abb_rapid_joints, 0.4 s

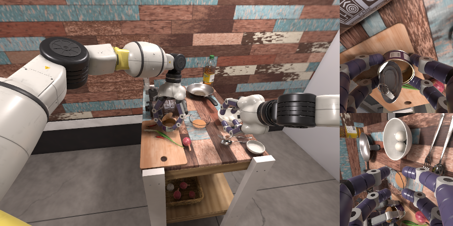R joints 116 34 -118 115 -128 43 76, 814 -66 1010, 68 37 -63, -55 -31 -78, 26, tips 29 -26 234, 29 26 234, -29 25 234, -29 -26 234. L joints 106 17 -121 58 -54 91 -58, 813 247 899, -27 0 -96, -2 -100 0, 60, tips 29 42 235, 29 -43 235, -29 -44 235, -29 43 235. Torso joints 574. Camera 154 27 1456, 78 25 -58, 31 -95 0
T_ROB_R: MoveAbsJ [116.4,33.6,-117.8,115.2,-127.9,42.8,76.3], vmax, fine, tool0;
T_ROB_R: g_MoveTo 26.3;
T_ROB_R: Set_thumb [29.5,-26.0,234.4];
T_ROB_R: Set_index [29.5,25.8,234.1];
T_ROB_R: Set_middle [-29.5,25.1,234.1];
T_ROB_R: Set_ring [-29.5,-26.2,234.2];
T_ROB_L: MoveAbsJ [105.9,17.2,-120.6,58.2,-54.4,90.8,-58.1], vmax, fine, tool0;
T_ROB_L: g_MoveTo 60.1;
T_ROB_L: Set_thumb [29.4,42.4,234.5];
T_ROB_L: Set_index [29.5,-43.3,234.6];
T_ROB_L: Set_middle [-29.5,-43.7,234.8];
T_ROB_L: Set_ring [-29.5,42.9,234.5];
Set_torso [574.2];

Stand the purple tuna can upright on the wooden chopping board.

T_ROB_R: Set_index [29.5,25.1,234.0];
T_ROB_R: Set_middle [-29.5,25.2,234.0];
T_ROB_L: MoveAbsJ [105.9,17.1,-120.6,58.1,-54.4,90.9,-58.2], vmax, fine, tool0;
T_ROB_L: g_MoveTo 88.9;
T_ROB_L: Set_thumb [29.4,57.6,234.5];
T_ROB_L: Set_index [29.5,-57.9,234.6];
T_ROB_L: Set_middle [-29.5,-57.9,234.8];
T_ROB_L: Set_ring [-29.5,57.9,234.5];
